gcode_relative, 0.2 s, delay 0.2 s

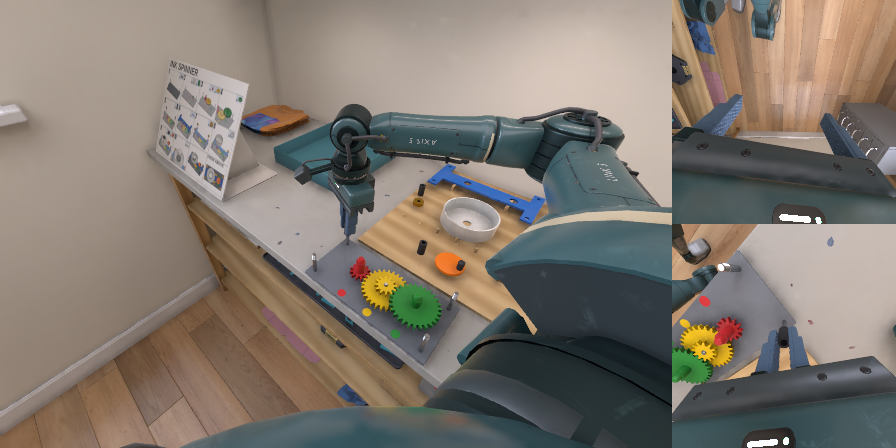R 432 -324 66, 0 0 -100, 97 -24 0, 14. L 290 269 150, 0 0 -100, 0 100 0, 110. Base. Head -36 42. Camera 97 -49 458, 60 -44 -67, -59 -81 0

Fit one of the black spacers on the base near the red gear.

T1 G91 G1 X0.0 Y0.0 Z-5.0 A0.0 B0.0 C0.0 S0.1
